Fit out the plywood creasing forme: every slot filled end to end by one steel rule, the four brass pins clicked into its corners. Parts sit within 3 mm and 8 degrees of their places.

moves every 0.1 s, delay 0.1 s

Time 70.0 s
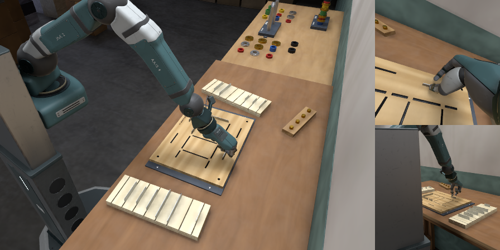C542 R533678419513595529577509437004t515533625i515561626m506543572e448558434

R482484458495502500500
R479494452495502501500
R478499450494502501500
R478500448494502501500
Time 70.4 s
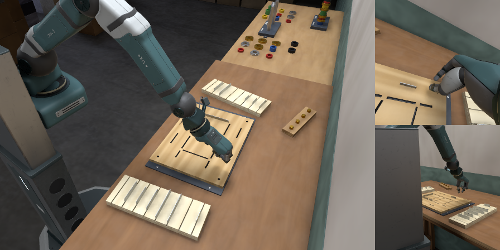C542 R526671403513597522576505435004t515533625i515561626m506543574e441552428

R477500448494502502500
R477500448494502502500
R477500448494502502500
R478501450494502502500
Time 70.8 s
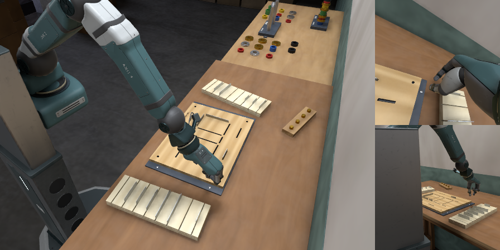C542 R518671384512598514574501432004t515533625i515561626m506543574e437552419

R480504455495502502500
R483507462495502501500
R488511474
R493513485498500501500
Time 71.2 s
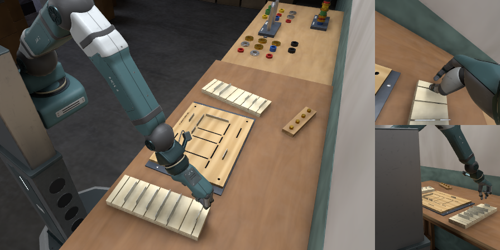C542 R509672364510599506572497430004t515533625i515561626m506543574e434555411

R496509493
hold
hold
R500499500
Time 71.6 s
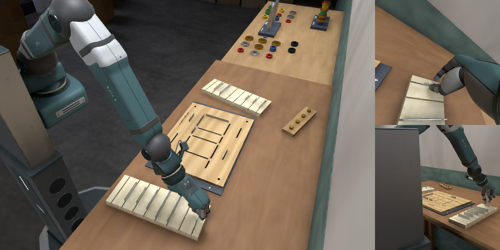C542 R506676358509600504571496430004t515533625i515561626m506543574e435557408

hold
hold
R500505500
R501511500
R501512500
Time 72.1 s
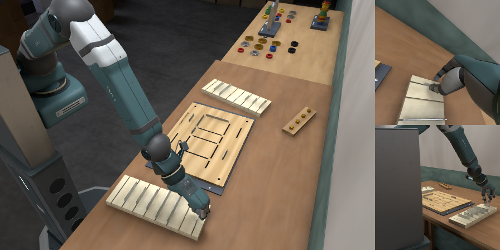C542 R506677358509600504571496430004t515533625i515561626m506543574e435558408

R500510500
R500505500
hold
hold
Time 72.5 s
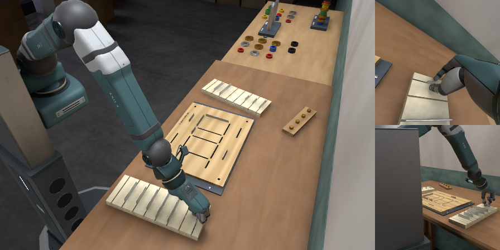C542 R507681358509600504571496430004t515533625i515561626m506543574e436560407

Rt500506500i501495500
hold
Rt500506500i501495500
Rt500505500i500494500
Rt500505500i500495500
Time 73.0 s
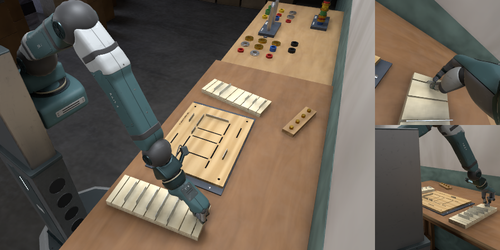C542 R507681358509600504571496430000t515538625i516557626m506543574e436560407

Rt500502499
Rt501506497i501494497m500500499
Rt501511496i502490496m500500497
Rt502513495i502489495
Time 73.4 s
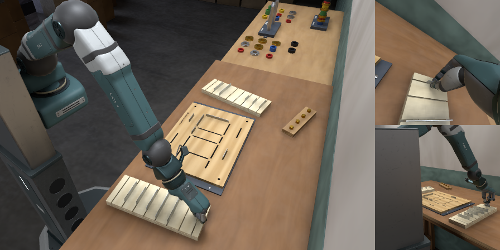C542 R507681358509600504571496430000t515540625i516554626m506543574e436560407

R500498500m500500497
R500490500m500500497
R500482503t502511496m500500497
R502478516500499499500m500500497
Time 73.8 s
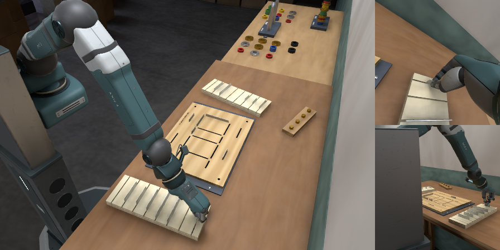C542 R507679358509600504571496430000t515542624i516554625m506543570e436559407

R505478531501498498500
R508485543501497497500m500500497
R509494551502495497500
R509499555502495497500
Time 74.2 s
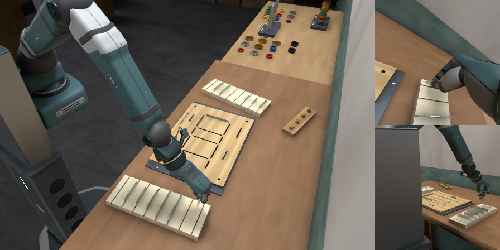C542 R508671367511599505573495432000t515542624i516554625m506543567e434552414

R510500555503495497500m500501497
R510501555503494497500
R510503554503494497500
R509507548502495497500
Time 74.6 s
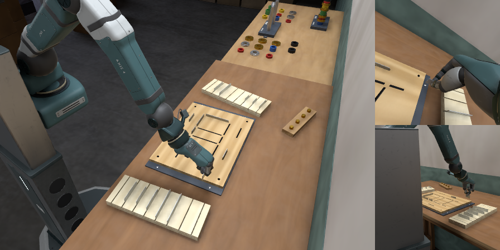C542 R512671392515598510578494438000t515542624i516554625m506544564e436548424

R507511539502496497500
R505514525502497499500
R503515513
R501510505
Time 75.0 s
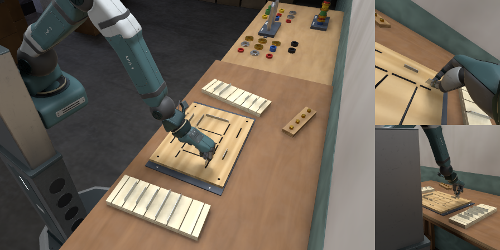C542 R515675408518597513582493443000t515542624i516554625m506544563e440550429

hold
R500500501500500499500
hold
hold
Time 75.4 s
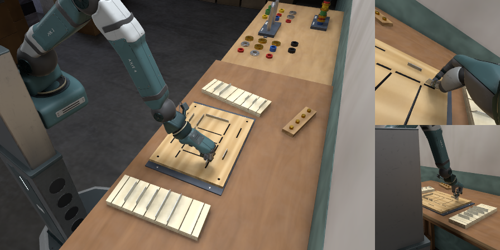C542 R515678409518597514582492444000t515542624i516554625m506544563e441551429

R500501499501501500500
R500502498502503499500
R499502498503504499500
R499501499503503499500
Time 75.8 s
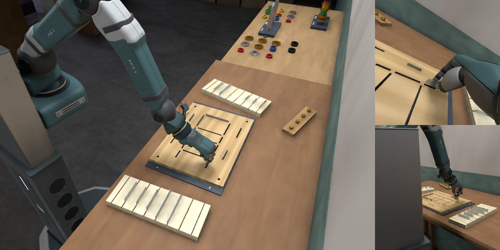C542 R516678409519597514581493443000t515542624i516554625m506544563e442552429

R500502499
R500503500
R500503500500500500500
R500504500
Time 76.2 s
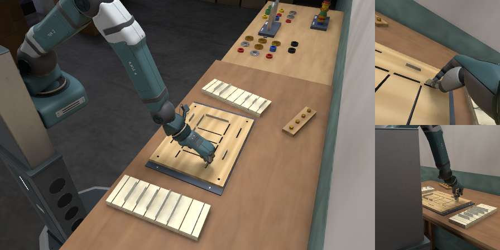C542 R515679409521596517579493439000t515542624i516554625m506544563e442553429

R499504499
R499503499
R500504499
R500505500
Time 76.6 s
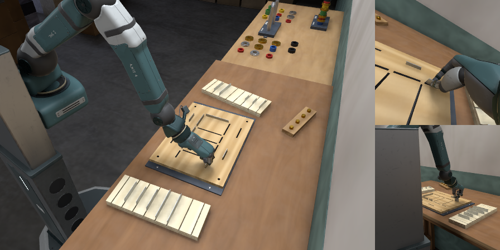C542 R515680409521596516579493439000t515542624i516554625m506544563e443554428

R500505501
R501504502
R501502502
hold
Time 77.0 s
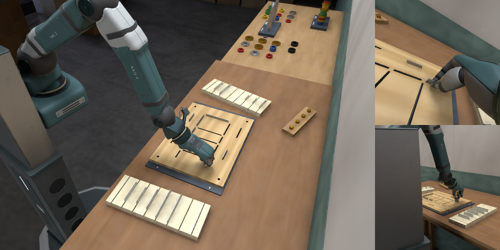C542 R515683409521596517579493439000t515542624i516553625m506544563e444555428

hold
hold
R501500501
hold
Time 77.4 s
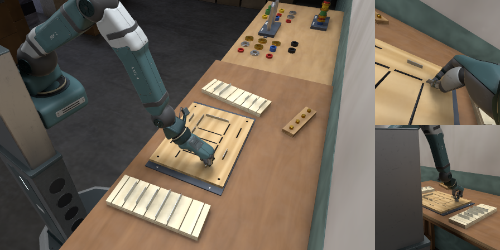C542 R516683409521596517579493439000t515542624i516554625m506544563e444555428

hold
hold
Rt500505499i501494498
R500499501t500501500i500499500
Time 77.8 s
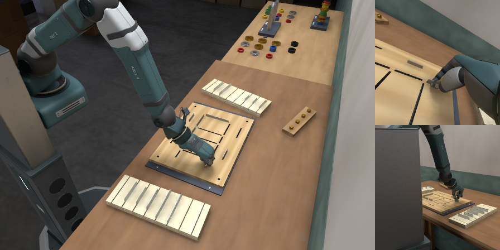C542 R516683409521596517579494439000t515542624i516553625m506544563e444555428

Rt500498500i500502500
Rt500496500i499504500
R500500500t500494499i499506499m500500502
Rt500493500m500499505
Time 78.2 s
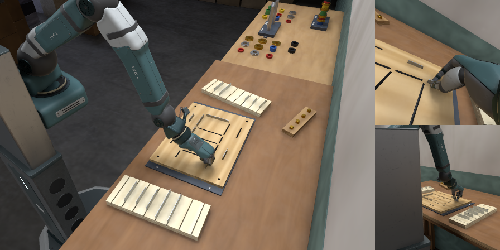C542 R516682410521596517579493439000t515539624i516556626m506544563e444555428

Rt501496500m500499504
Rm500499507
R500498500i500500501
R500490500t500499500m500500505
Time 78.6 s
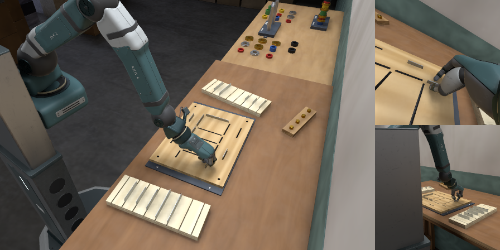C542 R516683410521596517579493439003t515534624i516561625m507543568e444555428

R499480499499499500500
R494474494495497501500m500500502
R488474488491494501500
R484483483488492502500
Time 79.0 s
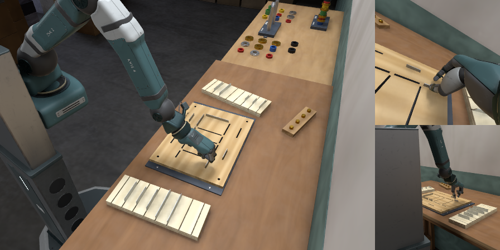C542 R515675408520597514581492441004t515533624i516560626m507543573e440550429

R482493481486491502500
R481498480485490503500
R481499479485490503500
R481500480485491503500
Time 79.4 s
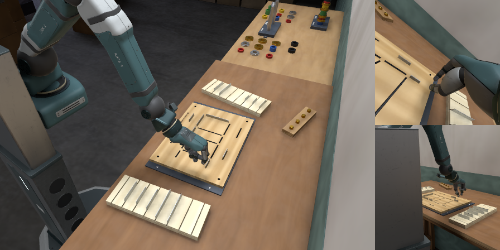C542 R507671400516599498588484455004t515533624i516560626m507543574e434545427

R481501480485491504500
R481501480485491504500
R480500479485492505500
R480500479485492505500
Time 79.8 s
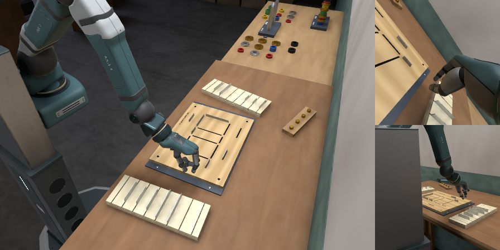C542 R499671391513597478594481472004t515533624i516560626m507543574e432545424

R480501479484492505500
R481501480484492505500
R481501480485493506500
R481502480485493506500
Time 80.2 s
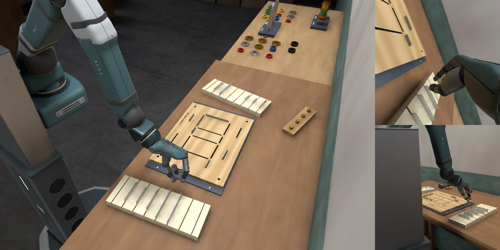C542 R492671383511591460597482486004t515533624i516560626m507543574e430544421

R481503481485493506500
R483505482487494506500
R486509485489496505500
R490512489493497503500
